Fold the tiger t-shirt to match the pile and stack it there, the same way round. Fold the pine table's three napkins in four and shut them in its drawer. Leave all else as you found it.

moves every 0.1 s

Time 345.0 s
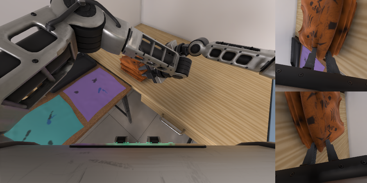C557 R529590366438563547452422541026e610542288 L506590340444563554547578459026e472523308 E500558

R500498500 L500498500
R502498497499500499500 L503498498500500499500
R505499495 L506499495
R507499494499500499500 L507499494499500499500
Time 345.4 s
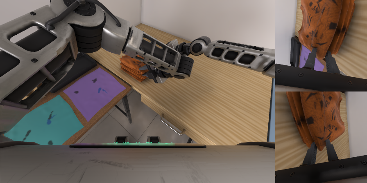C557 R530589365439564546451423542026e611541287 L508589339445564554548577458026e473523308 E500558

R508499492 L508499493
R509499492 L509499492
R508499493499500499500 L509499492499500499500
R507498494 L507498494499500498500
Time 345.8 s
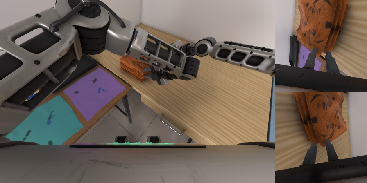C557 R534589362439565545450424543026e614540284 L512589336446565553549576457026e475524307 E500558

R505494495497500497500 L506495495497500496500
R505490495495500494500 L506490495496500495500
R505484497495500493500 L505485496495500494500
R504482497494500494500 L505482496494500494500e491486502
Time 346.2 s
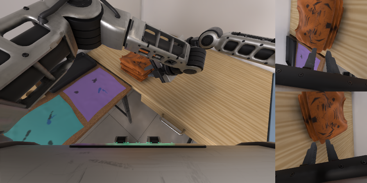C557 R536583360445573541445431547026e615536284 L514584334452573549555569452026e473521308 E500558

R504482496494499494500 L504482496494500494500
R505485495494500494500 L503483497495500494500
R505488496494506496500e499486503 L501487498495503495500
R505492496494511498500 L499490499495506496500
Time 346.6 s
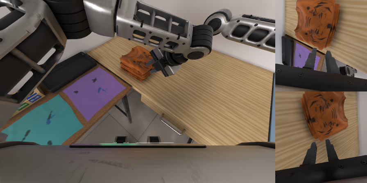C557 R538576358452580537443440556026e614530286 L515576332459580544559560445026e468515309 E500558

R507494494494513499500 L496491499496507496500
R508494493494514499500 L495491499496507496500
R508495492494514499500 L492493498495507497500
R508495491494514499500 L489493498495508497500
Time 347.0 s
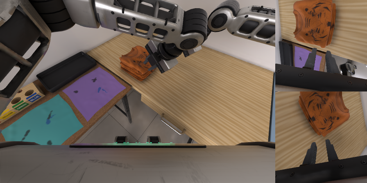C557 R542574354462584538456447572026e615527284 L512572332469585542555553435026e460513310 E500558

R509495490494514499500 L486492497496508497500
R509495489494514499500 L484492497496507497500e472491502
R509496488494514499500 L481493497496507497500
R509497487494514499500 L479494496495507497500
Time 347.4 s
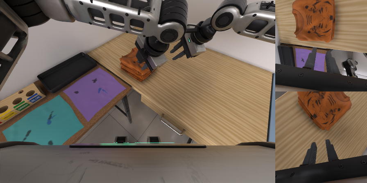C557 R545573349471588538472454585026e617525283 L505570330478589540549546426026e447511311 E500558

R510498486494514499500 L477494496495507496500
R511496486494513499500 L475494496496507496500
R511497484494513499500 L472495495496508497500
R511498483493514499500 L470495496495508497500
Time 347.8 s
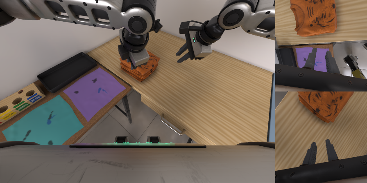C557 R550572343480591535490463592026e619523280 L493568328487592536542538418026e431511310 E500558

R511498482493514499500 L468496496495507497500
R511498482494514499500 L466497495495507497500
R512499481494514499500 L463497495495507497500
R513499480494513499500 L462498496496507497500
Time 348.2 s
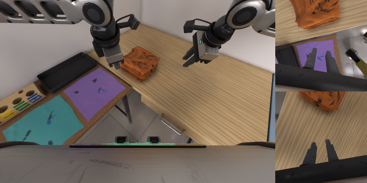C557 R555571334488595530510471595026e621522277 L478566327496595530535530411026e411513303 E500558

R513499479494513499500 L460499496496507497500e455505471
R512499479494513499500 L461499496496507497500e460505469
R508500487496508500500 L475499498497504498500
hold
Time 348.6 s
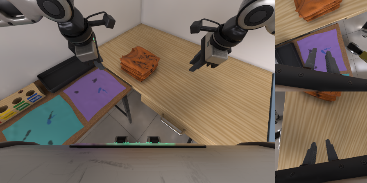C557 R560570328493597525524477594026e623522273 L465566325502596526528525407026e395515291 E500558

R501501500
hold
E501499
E514494
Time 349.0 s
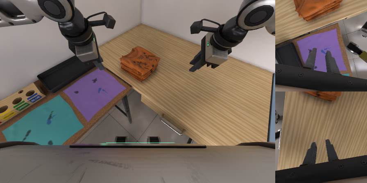C557 R560571327493597525524478594026e623522272 L465566325502597526528524407026e395515292 E500558

L500500500 E539484
E571471
E602458
E627447
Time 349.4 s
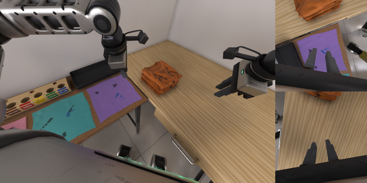C550 R586573303501597526552478582026e628524231 L495568330510597524498524403026e418517320 E518551

E645439
E654436
E653437
E642442
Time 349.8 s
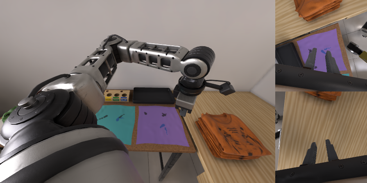C534 R610578234516597520592478533026e600529151 L555573311522597513439525424026e488522350 E556535

E621450
E593461
E559475
hold
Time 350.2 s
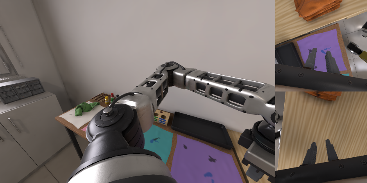C525 R603581191523597512597478496026e562532118 L582576283526597504415525453026e535525345 E579525

hold
hold
hold
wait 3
E490501
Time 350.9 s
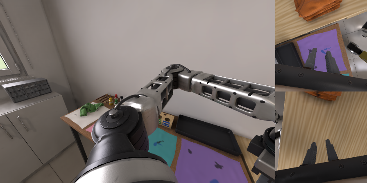C524 R602581188523597512597478493026e559532117 L583576281526597503414524455026e537525345 E580525

E469502
E439503
E407503
E379504
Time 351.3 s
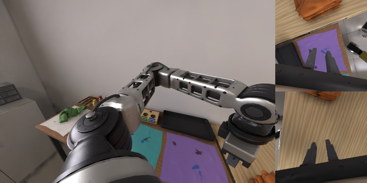C525 R609581211520597516596478514026e582532132 L570576298525597509425525438026e512525350 E568525

E359505
E348506
E346506
E354505
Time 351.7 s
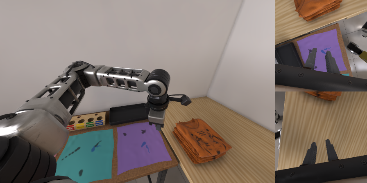C526 R599580278506597525569478569026e625532199 L516575325515597521477525406026e439525332 E531527

E372505
E398504
E431503
hold
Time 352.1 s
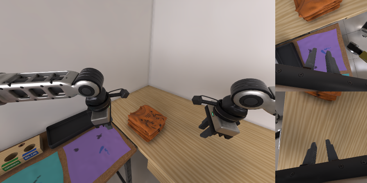C527 R564580319494597525529478593026e625531260 L470575321503597526524525406026e398524291 E503528

hold
hold
hold
hold
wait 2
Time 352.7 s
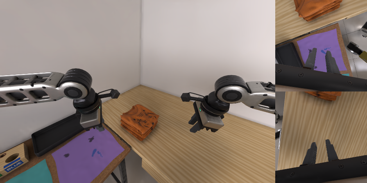C527 R560580322492597525524478595026e623531267 L465575319501597526529525407026e395524285 E500528

B498500500
B490500500
B479500500
B467500500
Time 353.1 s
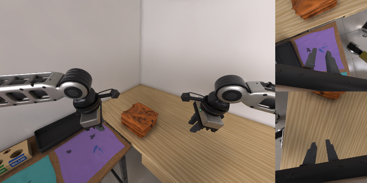C527 R560580322492597525524478595026e623531269 L465575319501597526529524407026e395524287 E500528

B456500500
B447500500
B441500500
B438500500
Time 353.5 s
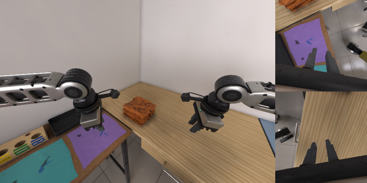C527 R560580322492597525524478595026e623531271 L465575319501597526529524407026e395524289 E500528

B436500500
B436500500
B439500500
B445500500
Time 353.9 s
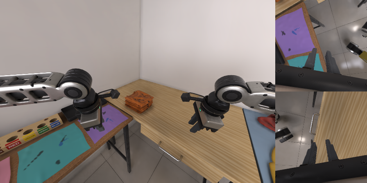C527 R560580322492597525524477595026e623531270 L465575320501597526529525407026e395524289 E500528

B452500500
B460500500
B470500500
B482500500
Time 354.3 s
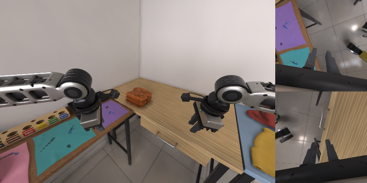C527 R560580322492597525524477594026e623531269 L465575320501596526529525408026e395524287 E500528

hold
B500500498
B501500494
B500500490
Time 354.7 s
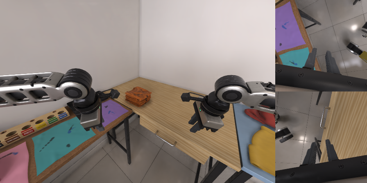C527 R560580322492597525524478595026e623531267 L465575319501597526529525407026e394524285 E500528

B500500486
B499500483
B499500479
B500500475
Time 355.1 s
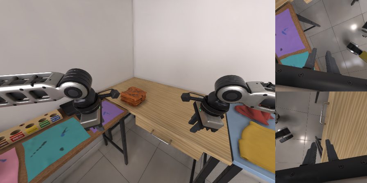C527 R560580322492597525524478595026e622531268 L465575319501597526529525407026e394524284 E500528

B500500472
L500500501500501500500 B500500468
L500500500 B500500464
B500500461
